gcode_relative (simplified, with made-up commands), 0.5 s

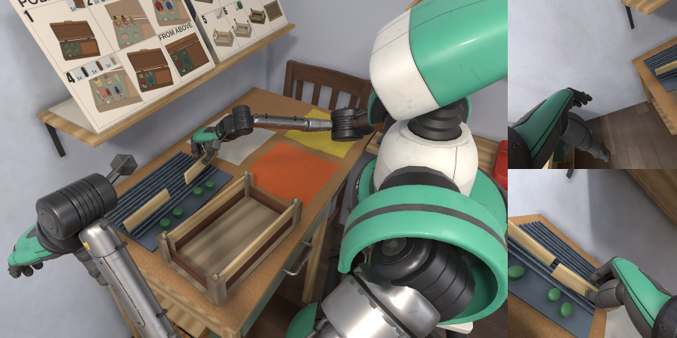R 570 -207 912, 17 -2 -99, 97 -14 17, 3, tips 15 39 125, 21 57 126, 4 57 126, -13 63 121, -28 65 109. L 522 322 1110, 0 0 -100, -100 0 0, 96, tips 15 12 123, 21 -106 124, 4 -106 125, -13 -107 122, -28 -104 102. Base. Camera 146 525 1585, 25 -72 -65, -94 -33 0

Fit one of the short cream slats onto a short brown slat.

T1 G91 G1 X-46.1 Y7.6 Z32.6 A0.1 B0.5 C14.7 S0.0
